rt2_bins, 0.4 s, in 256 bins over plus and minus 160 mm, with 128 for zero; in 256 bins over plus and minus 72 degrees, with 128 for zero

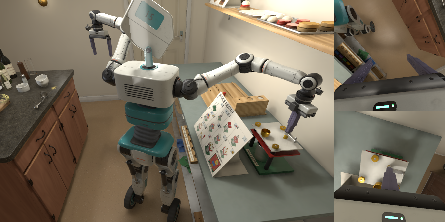R 51 -749 226, 1 0 -100, -84 -54 -1, 0. L 329 501 384, 0 0 -100, 0 100 0, 128. Base. Camera -838 -448 835, 77 29 -56, 35 -94 -1

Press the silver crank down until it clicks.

0 128 128 124 128 128 128 255 128 128 128 128 128 128 0 128 128 128
